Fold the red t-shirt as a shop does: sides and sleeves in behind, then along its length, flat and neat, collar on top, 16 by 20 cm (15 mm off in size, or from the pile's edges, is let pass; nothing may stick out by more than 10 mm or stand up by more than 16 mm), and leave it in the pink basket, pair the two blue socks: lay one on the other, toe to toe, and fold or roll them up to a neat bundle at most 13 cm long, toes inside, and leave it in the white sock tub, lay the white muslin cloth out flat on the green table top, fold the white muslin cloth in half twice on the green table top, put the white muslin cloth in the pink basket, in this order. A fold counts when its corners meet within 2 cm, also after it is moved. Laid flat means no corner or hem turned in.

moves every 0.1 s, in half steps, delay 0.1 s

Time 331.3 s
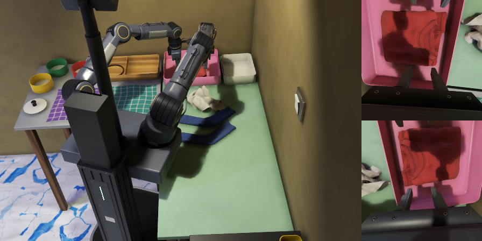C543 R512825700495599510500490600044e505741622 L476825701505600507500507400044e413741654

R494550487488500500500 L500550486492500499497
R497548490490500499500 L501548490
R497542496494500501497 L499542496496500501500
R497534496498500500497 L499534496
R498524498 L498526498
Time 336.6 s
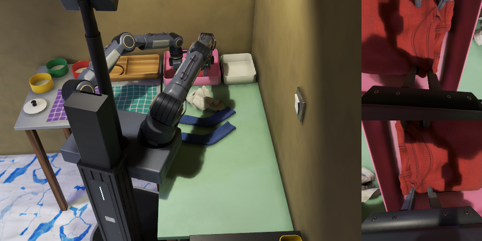C543 R511840700495600501500499600028e502754626 L477840700505600497500497400027e416755655

R498498502 L499498504
R498498502500500500497 L499500504500500500496
R499498504 L498498502
R498498502500500498495 L498498502500500500496
R496498503
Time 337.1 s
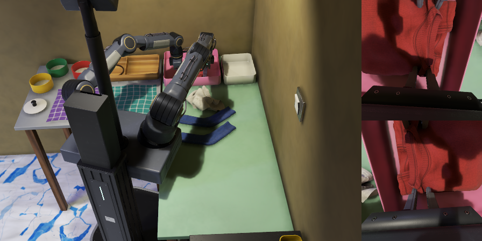C543 R512840701495600500500499600016e501756627 L477840701505600497500497400016e416756655

R496498503500500500496 L496500503500500500496
R498500502 L498500502
R500500502500500500497 L499500504500500500497
R498500502
R498498502500500500497 L496498503502500500497
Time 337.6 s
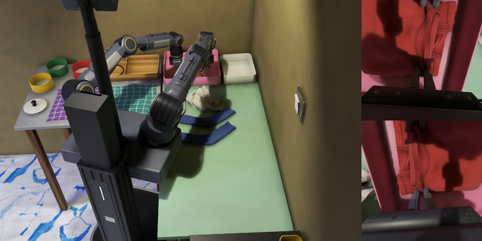C543 R511840702495600500500500600009e500758628 L477840702505600497500497400009e417758655

R498498502 L496498503
R498500502500500500503 L499500504500500500503
hold
hold
hold
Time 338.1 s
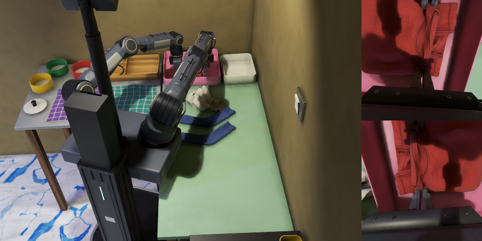C543 R511840703495600500499500600005e499761629 L477840703505600497500497400005e418759655

hold
R498486498504500499495 L498486498506500499495
R498476498508500499500 L498476498510500501500
R500468498510500501500 L498468498512500500500
R500470498510500501500 L498470498512500500500
R498468500510502501500 L498468500512500500500
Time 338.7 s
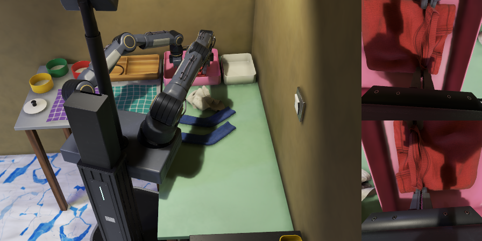C543 R511836703495600505499495600003e502752626 L477836704505600504500504400004e416750654

R496470499510502499500 L498470500512500500500
R498480498506500499500 L498482498508500499500
L498492498
hold
hold
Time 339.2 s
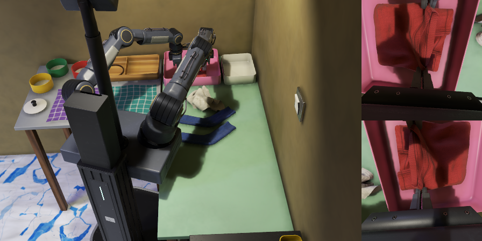C543 R511831704495599510500490599003e504746624 L477831704505599510500511401003e415745654

hold
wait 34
R498492498 L498492498
R498484498502500500500 L498486498
R498476498 L498478498502500500500
R499472496504500499500 L497474496
